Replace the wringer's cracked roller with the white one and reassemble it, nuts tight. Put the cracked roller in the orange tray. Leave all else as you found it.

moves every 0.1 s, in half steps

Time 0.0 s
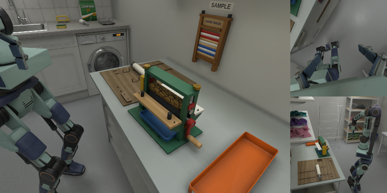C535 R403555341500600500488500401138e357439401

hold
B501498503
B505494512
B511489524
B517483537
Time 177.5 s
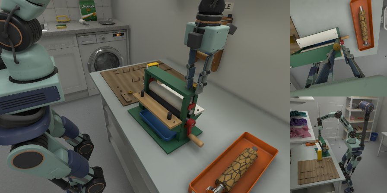C535 R539566361500600499558499418030e461462382

R513502513
R525502523500500500470
R521500519
hold
hold
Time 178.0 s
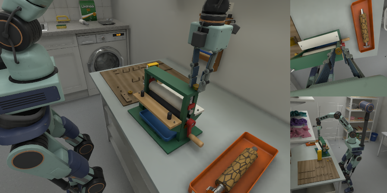C535 R543566364500600499558500418026e463465384

hold
hold
R502498502500508500500
R502498500500546498500e501504518
R502498500500588498500
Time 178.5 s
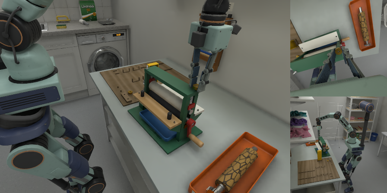C535 R543566364500600499546499411025e463465385

R502498500500606500500
R500498500500608500500
R498498500500610500500
R498498502500604500500
R498496502500566500500
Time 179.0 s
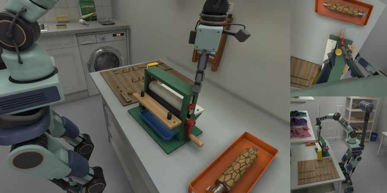C535 R543567364500600500452500412025e465468392

hold
hold
hold
R500496502500504500515
hold
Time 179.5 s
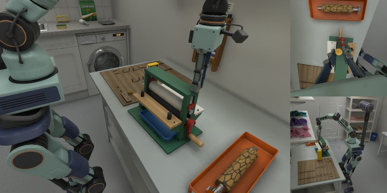C535 R543566364500600499443500418030e464468392

hold
hold
R498490500
R498470500
R484460501500496500500
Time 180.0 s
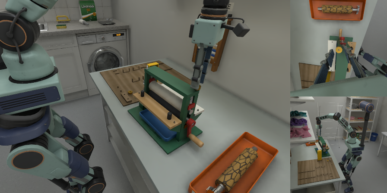C535 R542562364500600499443500418040e463467392

R458466504500490500500
R429478512500486500500
R407486519500482500500e423444510
R398496527500478502500e416444505
R396504534500474502500
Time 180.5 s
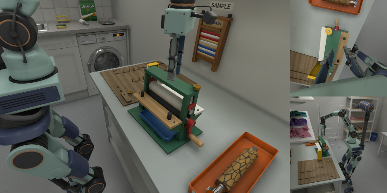C535 R520558369501600500457500410040e445453393

R400512541500472502500
R403518545500472502500
R409524551500470502500
R413530557500470502500
R421536562500470502500
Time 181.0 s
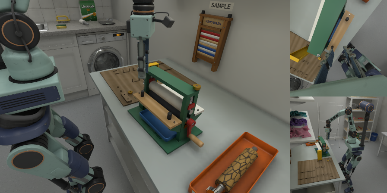C535 R495564383501600500484500401040e425443389

R426542568500468502500
R436548573500468502500
R444550575500468502500
R452556577502468502500
R460560582502468500500
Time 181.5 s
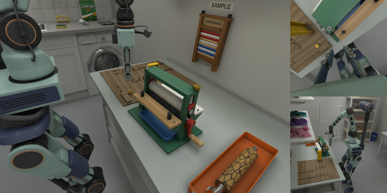C535 R480579404500600499515499401040e421443392

R469562582502470500500
R477564583502472500500
R486568581502474500500
R492570580502474500500
R498570580502476500500
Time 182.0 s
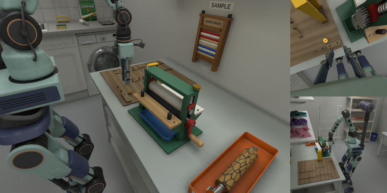C535 R475597427500600499540499408040e431451409

R504572578502480500500
R508574573502484500500
R512576567502490500500
R511566551
R508546529
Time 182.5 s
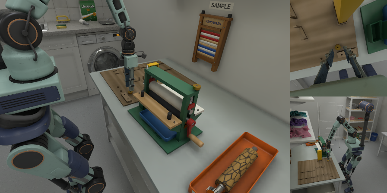C535 R477616444500600499549500413040e442466425

R505524510
R504508502
hold
hold
R500512498
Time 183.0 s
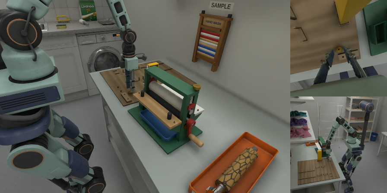C535 R478619444500600500549500413040e444469427

R498524498500498500500
R498526498
R500520498
R500512500
hold
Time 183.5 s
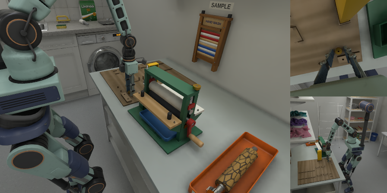C535 R478624444500600500550500413040e448473428

hold
R500500500500500500477
hold
hold
hold
hold
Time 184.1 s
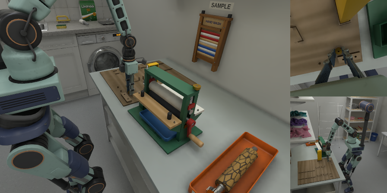C535 R478624444500600500550500413024e448473428

hold
hold
R500500500500500500490
hold
hold
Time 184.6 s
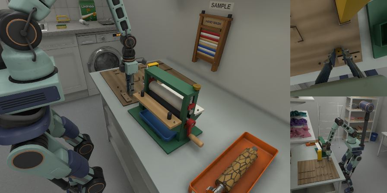C535 R478624444500600500550500413024e448473428

hold
hold
R500486500
R502468498e478478493
R504442492e465460482
R509418486500498500500
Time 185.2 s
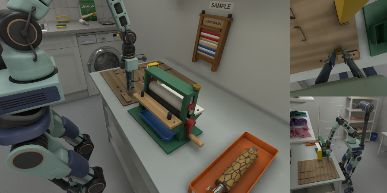C535 R478617443500600500550500413024e443468426

R515404477500496500500
R518402469
R522402463498496500500
R526406461498496500500
R528408457498496502500
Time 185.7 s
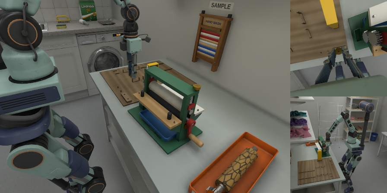C535 R483590435501600501553500415024e432453411

R531410454498496502500
R533410450500494500500
R535416446
R537422440498496500500
R542430436498496502500
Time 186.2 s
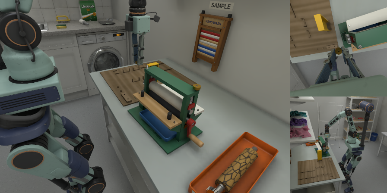C535 R492567420500600500556500417024e425445396

R544446432
R544466432498498500500
R533492450
R518510471
R509514488
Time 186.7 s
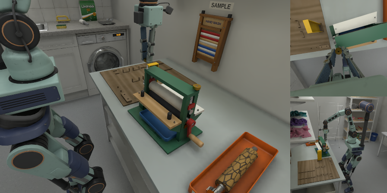C535 R501560406500600500558500418024e427445392

R502506498500500500500
hold
hold
R498504498
R498508498
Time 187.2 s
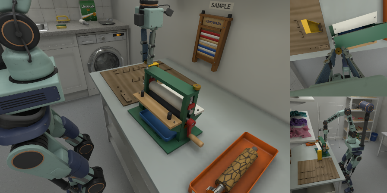C535 R501561405500600500558500418024e427445392

R500512498
R500514500
hold
R500502500
hold
hold
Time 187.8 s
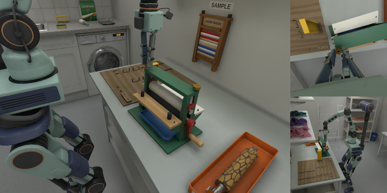C535 R501563405500600500558500418024e428445393

R500506500
R500510500500502500510
R500508500500502500506
hold
hold
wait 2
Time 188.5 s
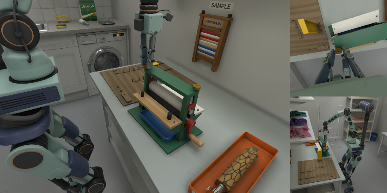C535 R501565405500600500557500418030e429446394

R520502505500498500500
R535502512
R521502521
R493500518500500498500
R458498494
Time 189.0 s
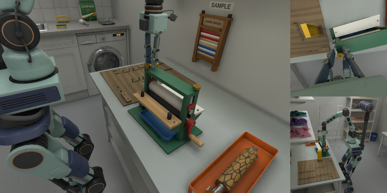C535 R504565409500600500558500418030e432447396

R444500467
R458500464
R497500476
R540500504e529514524
R556502531
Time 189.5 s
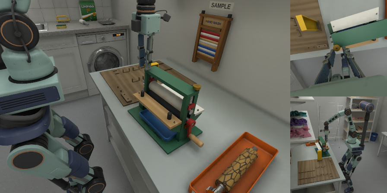C535 R500565403500600500558501419031e429446393

R540502536
R501502524
R458500496
R444498469
R458498462
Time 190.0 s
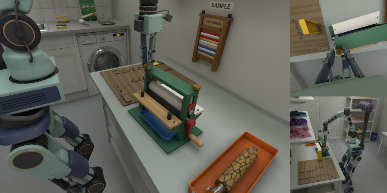C535 R499566405501600500558499418030e427445393

R497498476
R540500504
R556502531
R538500536
R503500526
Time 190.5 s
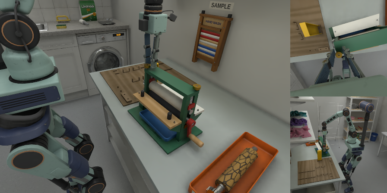C535 R505565407499600500558500419030e432448396

R460500496
R444500467
R456500462
R497500476
R540502504
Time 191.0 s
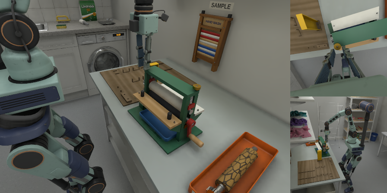C535 R498565402501600500558499419030e427445392

R556502533
R540500538
R503500526
R460500494
R444500467
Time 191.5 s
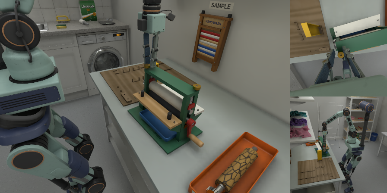C535 R503565407501600500558499419031e430446395

R458500462
R497500476
R540500504
R556502533
R540502538
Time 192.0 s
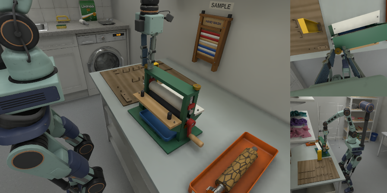C535 R503566406499600500558500419030e431447395

R503502526
R460498496
R444498467
R456498462
R495498476
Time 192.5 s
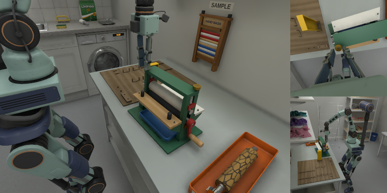C535 R497566403501600500558500419030e426445392

R540500504e529514524
R558502531
R540500538
R503500524
R458500494
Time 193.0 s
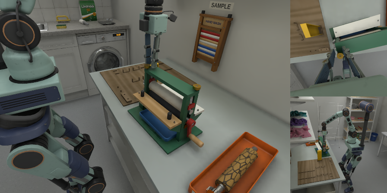C535 R504566408499600500558500418030e432448397

R444500467
R458500462
R497500476
R540500506
R556502533
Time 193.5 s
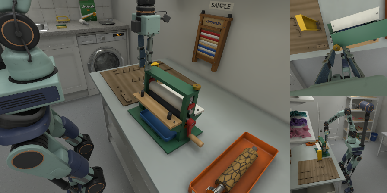C535 R500566403500600500558501419031e429446394

R540502536
R503502526
R460498496
R444498467
R458498462
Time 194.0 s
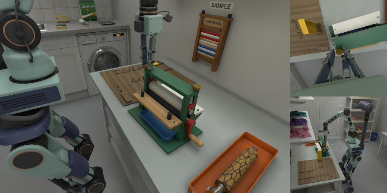C535 R499566405501600500558499418031e427445394

R497498476
R540500506
R556502533
R540500536
R501500524
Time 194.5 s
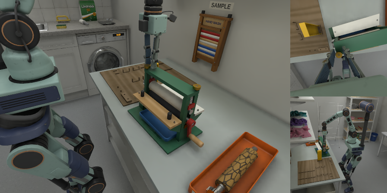C535 R505566407499600500558500418030e433448397

R460500496
R444500467
R458500462
R497500476
R540502506
